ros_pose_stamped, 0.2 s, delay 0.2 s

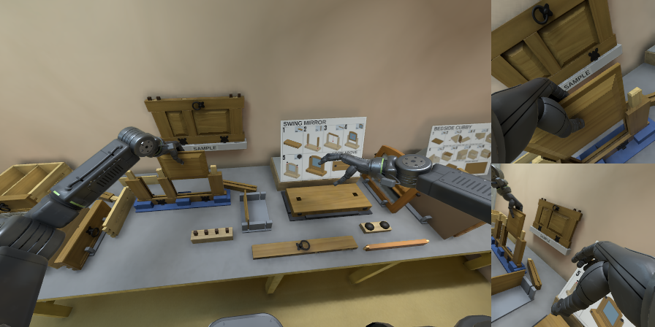R 499 -330 305, 17 55 -82, 82 39 42, 71, tips 13 -2 105, 18 81 105, 3 81 105, -11 81 102, -23 80 90. L 638 196 283, 3 -25 -97, -100 8 -5, 7, tips 13 -28 104, 17 -48 105, 3 -47 105, -11 -47 102, -23 -45 92. Base. Head -5 43. Camera 136 -9 715, 73 -7 -68, -9 -100 0
right_pose: {position: {x: 0.4992, y: -0.3299, z: 0.3054}, orientation: {x: -0.471, y: -0.830, z: -0.291, w: 0.066}}
right_gripper: {position: 0.0709}
right_thumb: {thumb_x: 0.0126, thumb_y: -0.0023, thumb_z: 0.1046}
right_index: {index_x: 0.0179, index_y: 0.0815, index_z: 0.1055}
right_middle: {middle_x: 0.0032, middle_y: 0.0809, middle_z: 0.1054}
right_ring: {ring_x: -0.0107, ring_y: 0.0814, ring_z: 0.1020}
right_little: {little_x: -0.0228, little_y: 0.0799, little_z: 0.0898}
left_pose: {position: {x: 0.6383, y: 0.1957, z: 0.2833}, orientation: {x: 0.671, y: -0.731, z: 0.101, w: 0.075}}
left_gripper: {position: 0.0074}
left_thumb: {thumb_x: 0.0128, thumb_y: -0.0277, thumb_z: 0.1042}
left_index: {index_x: 0.0173, index_y: -0.0480, index_z: 0.1054}
left_middle: {middle_x: 0.0027, middle_y: -0.0472, middle_z: 0.1053}
left_ring: {ring_x: -0.0107, ring_y: -0.0466, ring_z: 0.1025}
left_little: {little_x: -0.0230, little_y: -0.0453, little_z: 0.0917}
base: {forward: 0.0000, left: 0.0000, turn_left: 0.000}
head: {pan: -0.091, tilt: 0.751}

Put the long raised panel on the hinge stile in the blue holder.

right_pose: {position: {x: 0.4991, y: -0.3297, z: 0.3055}, orientation: {x: -0.471, y: -0.830, z: -0.291, w: 0.066}}
right_gripper: {position: 0.0713}
right_thumb: {thumb_x: 0.0120, thumb_y: -0.0031, thumb_z: 0.1045}
right_middle: {middle_x: 0.0033, middle_y: 0.0809, middle_z: 0.1053}
right_ring: {ring_x: -0.0107, ring_y: 0.0821, ring_z: 0.1019}
right_little: {little_x: -0.0238, little_y: 0.0816, little_z: 0.0890}
left_pose: {position: {x: 0.6380, y: 0.1958, z: 0.2242}, orientation: {x: 0.671, y: -0.731, z: 0.101, w: 0.074}}
left_gripper: {position: 0.0000}
left_thumb: {thumb_x: 0.0129, thumb_y: -0.0461, thumb_z: 0.0977}
left_index: {index_x: 0.0171, index_y: -0.0374, index_z: 0.1015}
left_middle: {middle_x: 0.0037, middle_y: -0.0417, middle_z: 0.1028}
left_ring: {ring_x: -0.0103, ring_y: -0.0451, ring_z: 0.1021}
left_little: {little_x: -0.0242, little_y: -0.0451, little_z: 0.0916}
